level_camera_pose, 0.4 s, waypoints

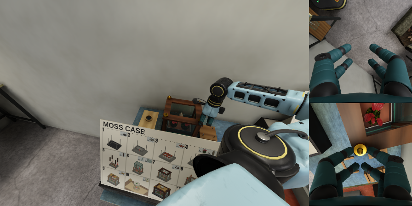R 268 495 371, 0 100 0, 46 0 89, 26, tips 19 -21 130, 19 21 131, -19 9 127, -19 -10 127. L -552 402 -21, 0 100 0, -84 0 -55, 36, tips 19 26 131, 19 -26 131, -19 -26 131, -19 26 131. Base. Head -39 44. Camera 699, 0 70 72, 100 0 0
R567624343500600500546500589026t500500500i500500500m500500500r500500500 L362600245500600500416500445036t500500500i500500500m500500500r500500500 B500500500 E500500

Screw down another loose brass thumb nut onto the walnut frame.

R567623348500600500439500579025m500507501r500494501
